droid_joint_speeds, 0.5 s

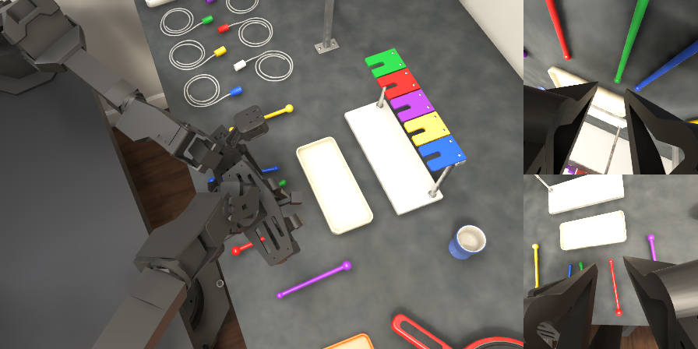R joints 42 0 112 -25 44 -123, 416 -228 176, 52 8 -85, 2 -100 -8, 30. L joints 65 57 42 -27 56 73, 417 -103 64, 53 -24 -81, 11 97 -22, 30. Camera 311 -457 831, 13 42 -90, 89 -44 -8

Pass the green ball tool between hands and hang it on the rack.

[0.00, 0.00, 0.00, 0.00, 0.00, 0.00, 0.54, 0.07, 0.19, -0.08, -0.24, 0.00, 0.14, 0.54]
